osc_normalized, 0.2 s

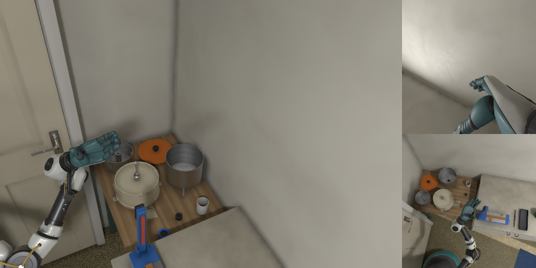R 382 -574 730, -24 -41 88, 78 -63 -8, 96, tips 15 -12 123, 21 106 124, 4 106 125, -13 107 122, -28 104 102. Base. Camera -70 -1106 1390, 67 32 -67, 49 -87 8

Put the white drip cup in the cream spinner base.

[0.050, 0.013, -0.302, 0.314, -0.246, 0.187, -1.00, 0.000, 0.000, 0.000, 0.000, 0.000, 0.000, 0.000, 0.000, 0.000, 0.000, 0.000, 0.000, 0.000, 0.000, 0.000, 0.000, 0.000, 0.000]
